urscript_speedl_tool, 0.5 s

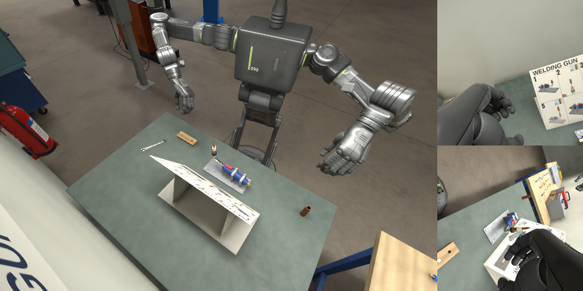R -156 631 703, -26 90 -34, 90 10 -43, 29, tips 15 25 124, 21 69 125, 3 68 125, -13 68 121, -27 71 110. L 313 497 342, -31 94 11, 44 4 90, 36, tips 15 -21 124, 21 -72 126, 4 -72 125, -12 -73 122, -28 -75 109. Base. Camera 878, 1 79 62, 100 -1 0

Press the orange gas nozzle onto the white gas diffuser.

speedl(in_tool([0.019, -0.048, 0.001, 0.02, -0.01, -0.01]), a=5) # right
rq_move(178) # right
set_thumb([0.000, 0.000, 0.000]) # right
set_index([0.000, 0.000, 0.000]) # right
set_middle([0.000, 0.000, 0.000]) # right
set_ring([0.000, 0.000, 0.000]) # right
set_little([0.000, 0.000, 0.000]) # right
speedl(in_tool([-0.134, 0.022, 0.215, -0.11, -0.75, 0.78]), a=5) # left
rq_move(160) # left
set_thumb([0.000, 0.000, 0.000]) # left
set_index([0.000, 0.000, 0.000]) # left
set_middle([0.000, 0.000, 0.000]) # left
set_ring([0.000, 0.000, 0.000]) # left
set_little([0.000, 0.000, 0.000]) # left
set_base([0.000, 0.000, 0.000])
